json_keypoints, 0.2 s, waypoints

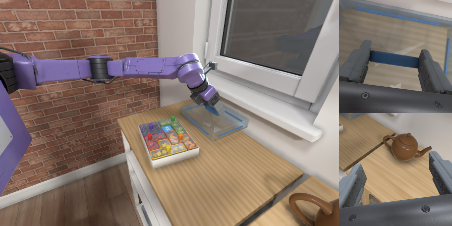R 443 -439 318, 70 61 -37, 72 -60 35, 94. L 705 199 114, 60 10 -80, 17 -98 0, 69. Base. Camera 365 -286 425, 27 82 -51, 95 -32 -1
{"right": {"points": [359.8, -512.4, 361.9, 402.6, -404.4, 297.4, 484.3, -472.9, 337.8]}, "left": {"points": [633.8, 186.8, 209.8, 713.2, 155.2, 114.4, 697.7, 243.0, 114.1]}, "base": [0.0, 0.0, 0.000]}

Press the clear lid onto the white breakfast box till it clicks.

{"right": {"points": [359.4, -512.0, 362.2, 402.2, -404.1, 297.7, 483.9, -472.5, 338.1]}, "left": {"points": [594.6, 186.6, 229.6, 672.1, 157.2, 134.3, 661.0, 235.6, 134.0]}, "base": [-0.1, 0.0, 0.000]}
